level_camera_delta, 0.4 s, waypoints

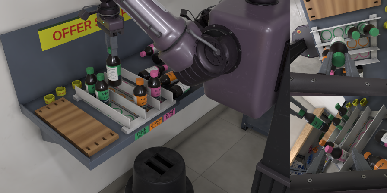R 85 566 1165, -79 42 -45, -10 64 76, 58. L -122 487 1011, 0 100 0, -48 0 88, 26. Base. Camera 743, -1 56 83, 100 2 0

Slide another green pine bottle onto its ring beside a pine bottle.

R519505496469540438500 L491505492499568501490 B500500500
